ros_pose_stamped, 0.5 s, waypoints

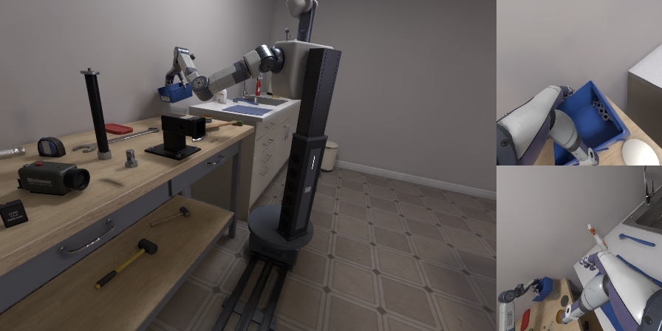R 509 -92 1326, -1 94 -34, 98 -6 -21, 96, tips 15 -12 123, 21 106 124, 4 106 125, -13 107 122, -28 104 102. L 610 496 1076, 5 -17 -98, -91 -40 3, 96, tips 15 20 119, 21 -112 120, 4 -110 124, -12 -110 120, -28 -104 102. Base. Camera -944 962 1229, 76 -52 -39, -54 -84 8
right_pose: {position: {x: 0.5086, y: -0.0921, z: 1.3258}, orientation: {x: -0.636, y: -0.513, z: -0.355, w: 0.453}}
right_gripper: {position: 0.0960}
right_thumb: {thumb_x: 0.0149, thumb_y: -0.0120, thumb_z: 0.1231}
right_index: {index_x: 0.0211, index_y: 0.1056, index_z: 0.1242}
right_middle: {middle_x: 0.0039, middle_y: 0.1063, middle_z: 0.1253}
right_ring: {ring_x: -0.0126, ring_y: 0.1067, ring_z: 0.1216}
right_little: {little_x: -0.0281, little_y: 0.1044, little_z: 0.1022}
left_pose: {position: {x: 0.6095, y: 0.4961, z: 1.0758}, orientation: {x: 0.835, y: -0.543, z: 0.067, w: 0.059}}
left_gripper: {position: 0.0960}
left_thumb: {thumb_x: 0.0150, thumb_y: 0.0202, thumb_z: 0.1189}
left_index: {index_x: 0.0215, index_y: -0.1122, index_z: 0.1200}
left_middle: {middle_x: 0.0041, middle_y: -0.1098, middle_z: 0.1236}
left_ring: {ring_x: -0.0124, ring_y: -0.1101, ring_z: 0.1200}
left_little: {little_x: -0.0279, little_y: -0.1041, little_z: 0.1024}
base: {forward: 0.0000, left: 0.0000, turn_left: 0.000}

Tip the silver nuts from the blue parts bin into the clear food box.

right_pose: {position: {x: 0.5082, y: -0.0926, z: 1.3260}, orientation: {x: -0.636, y: -0.513, z: -0.356, w: 0.453}}
left_pose: {position: {x: 0.6529, y: 0.4143, z: 1.0808}, orientation: {x: 0.802, y: -0.572, z: 0.132, w: 0.112}}
left_thumb: {thumb_x: 0.0120, thumb_y: 0.0002, thumb_z: 0.1239}
left_index: {index_x: 0.0205, index_y: -0.0905, index_z: 0.1258}
left_middle: {middle_x: 0.0052, middle_y: -0.0920, middle_z: 0.1255}
left_ring: {ring_x: -0.0114, ring_y: -0.0971, ring_z: 0.1230}
left_little: {little_x: -0.0280, little_y: -0.1040, little_z: 0.1025}
